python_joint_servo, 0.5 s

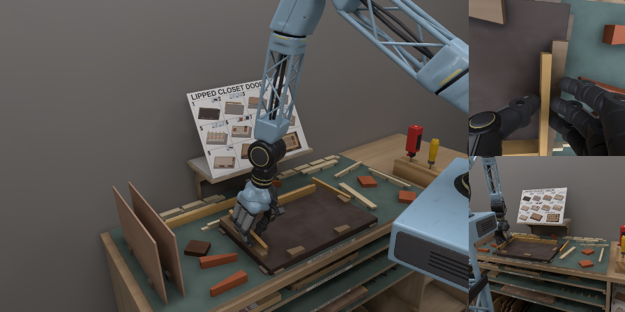R joints -5 47 3 122 -3 1 -66, 626 87 934, 17 6 -98, 24 97 10, 12, tips 0 -21 176, 30 25 178, 0 14 178, -30 14 178. Torso joints 700. Base. Camera -25 807 1610, 64 -65 -40, -72 -69 -5
arm.servo_j([-0.094, 0.816, 0.049, 2.134, -0.053, 0.013, -1.146])
arm.gripper.move(0.012)
arm.move_thumb(0.000, -0.021, 0.176)
arm.move_index(0.030, 0.025, 0.178)
arm.move_middle(0.000, 0.014, 0.178)
arm.move_ring(-0.030, 0.014, 0.178)
torso.move(0.700)
base.move(0.000, 0.000, 0.000)

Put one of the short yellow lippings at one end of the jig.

arm.gripper.move(0.000)
arm.move_thumb(0.000, -0.007, 0.171)
arm.move_index(0.030, 0.017, 0.176)
arm.move_middle(0.000, 0.007, 0.175)
arm.move_ring(-0.030, 0.007, 0.175)
